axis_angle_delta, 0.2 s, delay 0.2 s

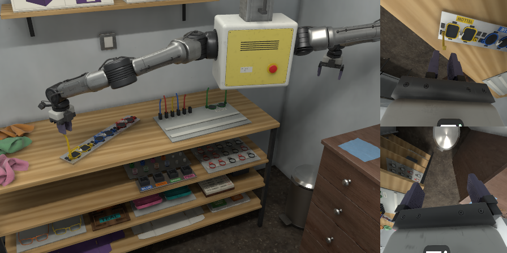R 241 -520 246, 0 0 -100, -57 -82 0, 94. L -31 811 174, 1 2 -100, 77 -63 0, 21. Base. Camera -1389 459 959, 85 -12 -51, -14 -99 0

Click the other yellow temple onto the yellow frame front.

right position: 0.0 0.0 0.0
left position: 1.6 -2.3 -0.1; rotation: 0.02 0.00 -1.00 1.6
base: 0.0 0.0 0.0
